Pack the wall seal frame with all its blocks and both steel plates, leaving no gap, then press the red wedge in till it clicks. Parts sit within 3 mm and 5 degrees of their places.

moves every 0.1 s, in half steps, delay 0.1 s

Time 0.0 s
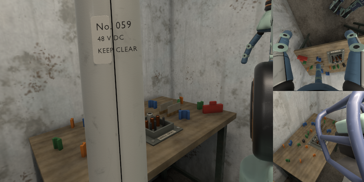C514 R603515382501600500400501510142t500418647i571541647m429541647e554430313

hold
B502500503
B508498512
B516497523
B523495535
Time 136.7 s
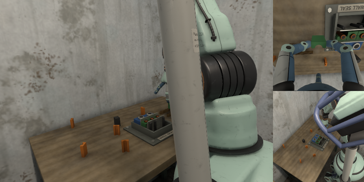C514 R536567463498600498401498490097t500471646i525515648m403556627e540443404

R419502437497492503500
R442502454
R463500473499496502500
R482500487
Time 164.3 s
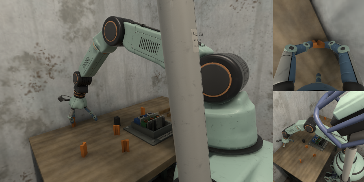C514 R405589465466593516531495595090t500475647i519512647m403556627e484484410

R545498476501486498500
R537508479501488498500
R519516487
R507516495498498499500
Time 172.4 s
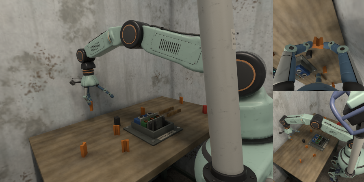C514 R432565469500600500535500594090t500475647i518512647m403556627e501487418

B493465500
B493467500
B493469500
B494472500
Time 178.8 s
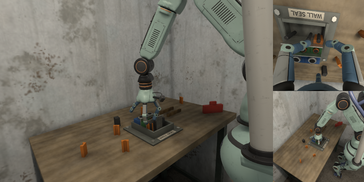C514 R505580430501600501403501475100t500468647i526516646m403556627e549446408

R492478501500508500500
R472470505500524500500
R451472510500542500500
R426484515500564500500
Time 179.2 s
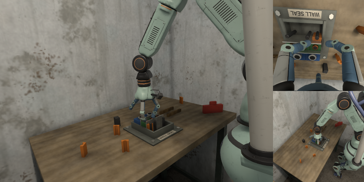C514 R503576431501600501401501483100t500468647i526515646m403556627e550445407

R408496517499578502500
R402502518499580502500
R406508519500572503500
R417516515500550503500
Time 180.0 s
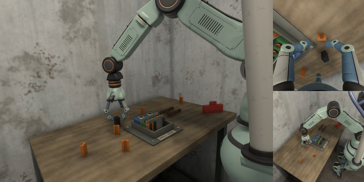C514 R469578437501600500420501559100t500468647i526515646m403556627e532461411

R497502500
hold
R500500500
R500502500
R500508500
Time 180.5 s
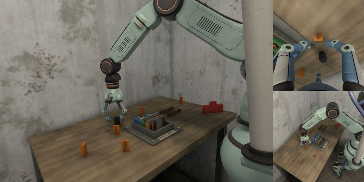C514 R467579437500600500419500559100t500468647i526515646m403556627e531462411

R500516500
R500528497
R500534497499502502500
R500530497
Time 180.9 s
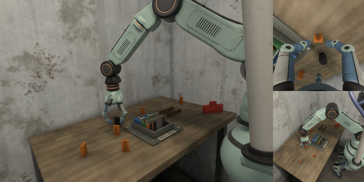C514 R467582437500600500419500559100t500468647i526515646m403556627e530464412

R500520500
R500510500
R500504500
hold
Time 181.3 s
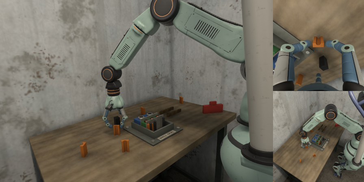C514 R467587436500600500420500560100t500468647i526515646m403556627e528467413

hold
Rt500507500i497497501
hold
hold
Ri496498500
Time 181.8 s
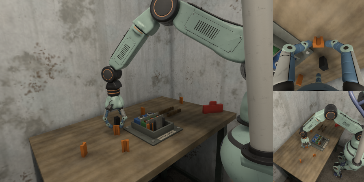C514 R467587436499600500420500560095t500473647i524514647m403556627e528467413

Ri495498500
Ri495497500
Rt500502499i496497500
Rt500503498i495496499
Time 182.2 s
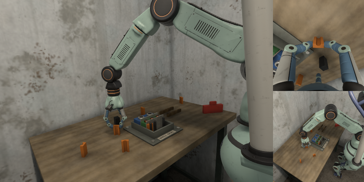C514 R467587436499600500420500560092t500474647i520512648m403556627e528467413

Rt500505498i495495498
Rt500505498i494494497
Rt500506498i494493496
Ri494492496
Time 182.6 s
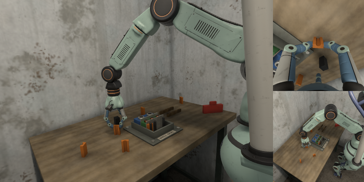C514 R467587436499600500420500560090t500475646i519512648m403556627e528467413

R500498500
R500486500
R500468500
R500442500
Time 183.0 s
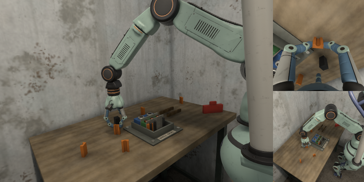C514 R467586436499600500420500560090t500475646i518512647m403556627e528466413

R503422500498498499500
R517422499498490499500
R535436499500480500500
R566460497500464500500
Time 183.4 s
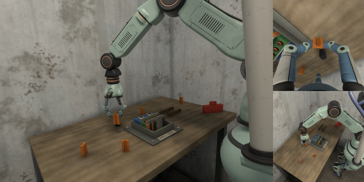C514 R469571436500600499418500557090t500475646i518512647m403556627e535458410

R593482497497448500500
R609496497497440500500
R612502497499438502500
R609504494499438502500
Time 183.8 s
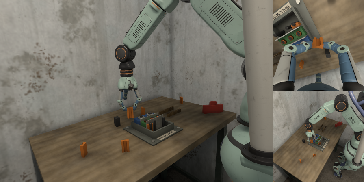C514 R488566436499600498403500525090t500475646i518512647m403556627e547447408

R603502495499442502500
R578502496500456500500
R549502498500470500500
R521502500498486499500
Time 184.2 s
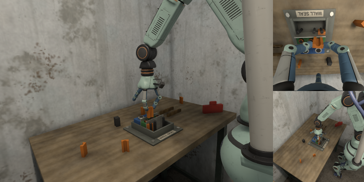C514 R509566435498600498401498484090t500475646i518512647m403556627e559439406

hold
hold
hold
R500512500503502497500
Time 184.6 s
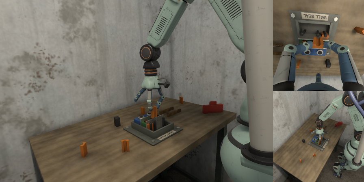C514 R512567435499600497403498478090t500475646i518512647m403556627e561439406

R500522500504502495500
R497518500
R497512503
R500514503
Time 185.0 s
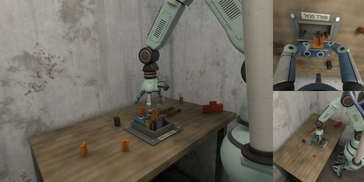C514 R511570435501600499402500479090t500475646i518512647m403556627e558440407

R500522500
R498528499500496500500
R498530499500494500500
R500530500502496501500
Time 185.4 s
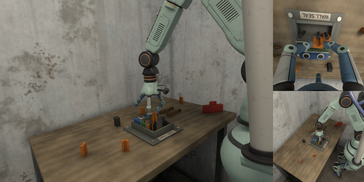C514 R511574436501600499403500478090t500475646i518512647m403556627e555442409

R501528498
R500516500
R500506500
hold
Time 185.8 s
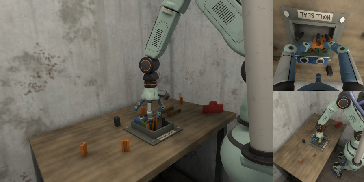C514 R511580435500600499403500476090t500475646i518512647m403556627e552445411

hold
Rt500492500i504502500
Rt500493499i504502499
hold
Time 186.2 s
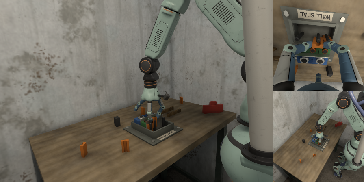C514 R511580435500600499403500476093t500472646i519512647m403556627e552445411

Rt500497500i504503500
Rt500499501i505502501
Rt500500501
Ri503501500
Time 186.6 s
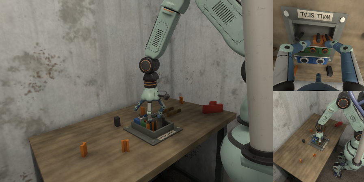C514 R511580435500600499403500476099t500467646i524515647m403556627e552445411

hold
hold
R503488503500502500500
R508476512500506500500
R523470534500522500500
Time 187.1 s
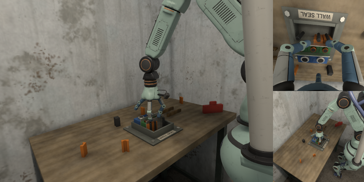C514 R512578436500600499403500477100t500468647i526515646m403556627e553444411

R539472561500538500500
R555484586500552497500
R565496599500562497500
R571500607501568498500
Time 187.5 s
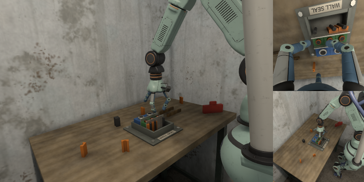C514 R521574451500600499400501508100t500468647i526515646m403556627e559442413

R572500609503568500500
R571500607501568498500
R571500607501568498500
R569502606501566498500
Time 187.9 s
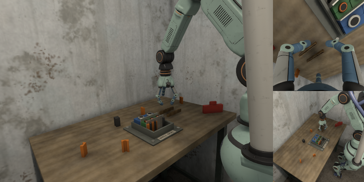C514 R537574475500600499418501557100t500468647i526515646m403556627e565446424

R571502607501566498500
R571500607501568498500
R571500607503568497500
R569502609503566497500
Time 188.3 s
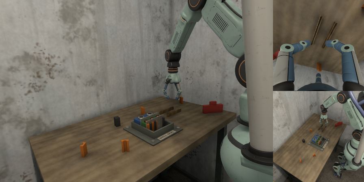C514 R552574499500600498457501590100t500468647i526515646m403556627e571452436

R569502609503566500500
R569502606503564500500
R568506602501560498500
R560514590501544498500
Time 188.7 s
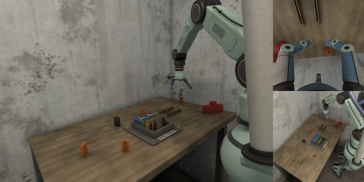C514 R567574523500600499505501600100t500468647i526515646m403556627e578464449

R552522577501528498500
R535522554503514500500
R519518530
R508508512
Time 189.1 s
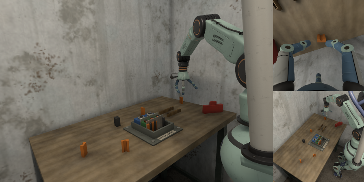C514 R577578537500600499524501597100t500468647i526515646m403556627e584478459

hold
hold
hold
hold
R499508502
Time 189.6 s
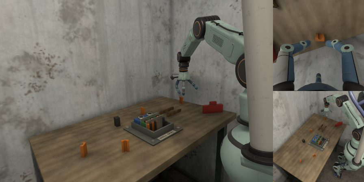C514 R577579538500600500524500597100t500468647i526515646m403556627e584479460

R496518505
R496530505
R496534505
R497530503
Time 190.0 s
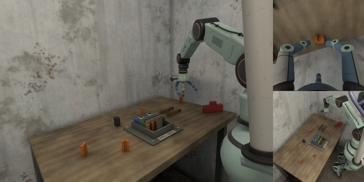C514 R577582539500600500524500597100t500468647i526515646m403556627e584482461

R500520503
R500510500
R501504498
hold
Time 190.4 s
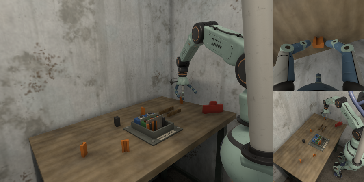C514 R577587539500600500524500597100t500468647i526515646m403556627e584485462

hold
Rt500507500i497498501
hold
Rt500506500i497498501
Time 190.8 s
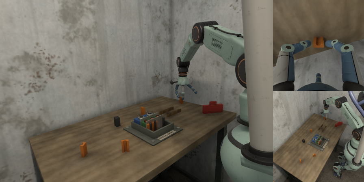C514 R577587539500600500524500597098t500471647i525515647m403556627e584485462

Ri496497500
Rt500501500i495497499
Ri495497499
Rt500502500i495497499
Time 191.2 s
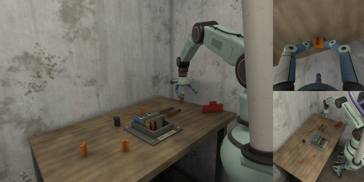C514 R577587539500600500524500597092t500474647i521512647m403556627e584485462

Rt500503499i495496499
Rt500505499
Rt500506498i496495499
Ri496493499
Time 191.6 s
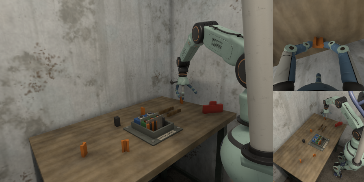C514 R577587539500600500524500597090t500475647i519512648m403556627e584485462

Rt500506498i496492498
R500498500
R500484500
R500464500
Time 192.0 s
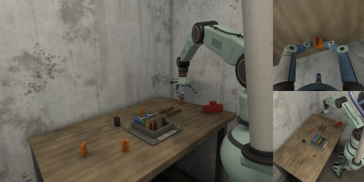C514 R577587539500600500524500597090t500476647i519512648m403556627e584485462

R498436499
R497416495498498499500
R486420477498486499500
R473438455500472500500
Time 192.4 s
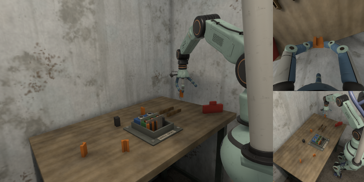C514 R576574539500600500523500597090t500476647i519512648m403556627e584478459

R457464428500454500500
R444486403499440502500
R438498392497434500500
R435500389497430500500
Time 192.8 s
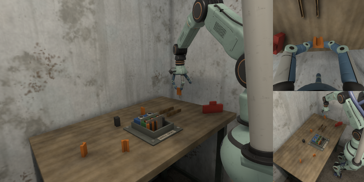C514 R566566521500600500484500599090t500476647i519512648m403556627e580462448

R435502389499430502500
R436502388499432502500
R438500389497432500500
R436500391497432500500
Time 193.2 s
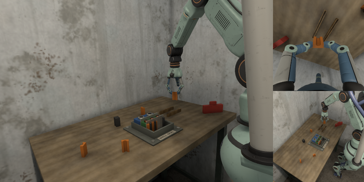C514 R552566496500600500436500577090t500476647i519512648m403556627e574450433

R436502391497432500500
R435502389499430502500
R435502389499430502500
R438502392497432500500
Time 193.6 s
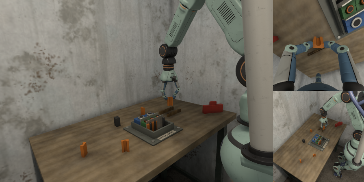C514 R538566471500600500406500534090t500476647i519512648m403556627e569442420

R439502396497436500500
R443502405497440500500
R458500426497454500500
R473500452499472502500
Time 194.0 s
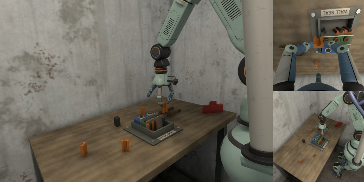C514 R526567449501600500401501487090t500476647i519512648m403556627e566438410

R486500480499486502500
R495500496
hold
hold
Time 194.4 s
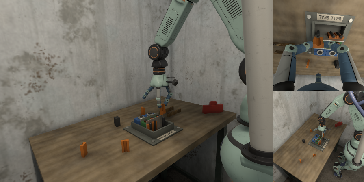C514 R523567445501600500403501478090t500476647i519512648m403556627e565438408

R499512502499504504500
R500522503499508507500
R502518504
R499512504
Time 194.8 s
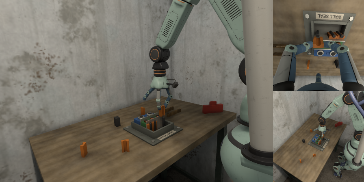C514 R523570445498600499402498481090t500476647i519512648m403556627e564438409

R497514503
R500522500
R501528498
R501530498
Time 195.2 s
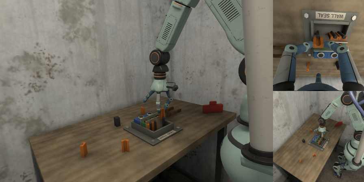C514 R523573446498600499402497481090t500476647i519512648m403556627e562440411

R501534498
R500538500
R500540500
R500536500
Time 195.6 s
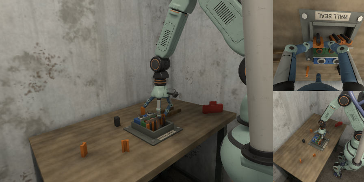C514 R523582445498600499402497481090t500476647i519512648m403556627e558444415

R500522500
hold
hold
Rt500493500i505503500
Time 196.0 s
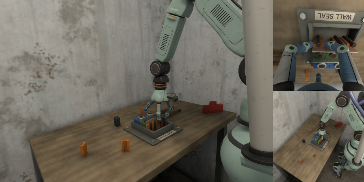C514 R523585445498600499402497481090t500476647i519512648m403556627e556447418

Rt500494499i504502499
hold
Rt500496500i504503500
Rt500499501i503502500
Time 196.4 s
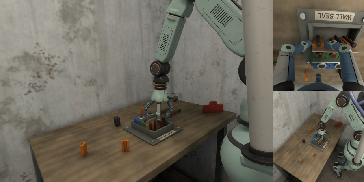C514 R523586445498600499402497481097t500470646i523513647m403556627e556447418

hold
Rt500501500i501500499
Rt500501500i501500499
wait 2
R500484500
R497466497
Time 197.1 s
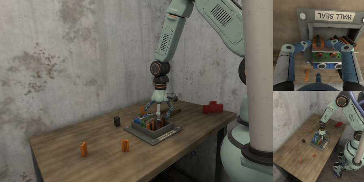C514 R523585445498600499402497481099t500470647i526515647m403556627e556447418

R482452490500496500500
R463450481500490500500
R434464466500482500500
R408482451500476500500
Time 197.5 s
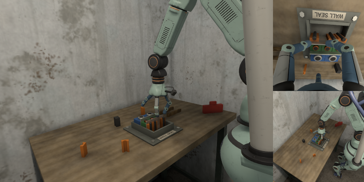C514 R519576443497600499403497478099t500470647i526515647m403556627e559442412

R394494444501474498500
R390500441500472500500
R388502439500470500500
R390500441500470500500
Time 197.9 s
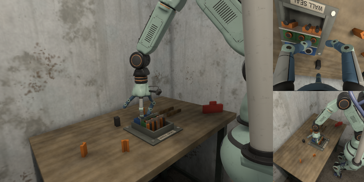C514 R497574431499600500409499459099t500470647i526515647m403556627e549445407

R387500441500472500500
R387502441499472502500
R388502439499470502500
R390502441500470500500
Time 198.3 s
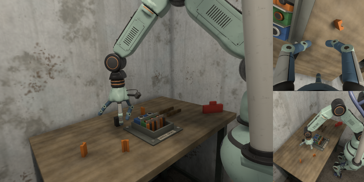C514 R472574417500600500420500440099t500470647i526515647m403556627e536453402

R389502442500472500500
R393506443499476502500
R406514449499482502500
R422522458499488502500
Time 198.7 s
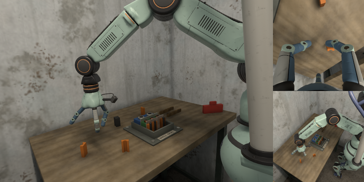C514 R448574404501600500435500424099t500470647i526515647m403556627e522466395

R444522472
R466518484500498503500
R487508494
hold
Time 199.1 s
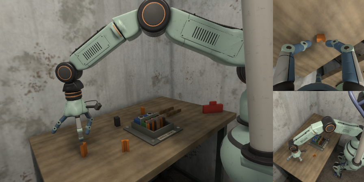C514 R436579397501600500439500421099t500470647i526515647m403556627e514478392

R500500500500500500500
hold
hold
R501508496
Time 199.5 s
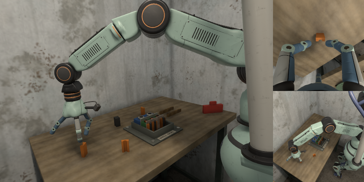C514 R435579397500600500439500421099t500470647i526515647m403556627e513478391

R502518494
R504528493
R502532494
R501530496502500501500
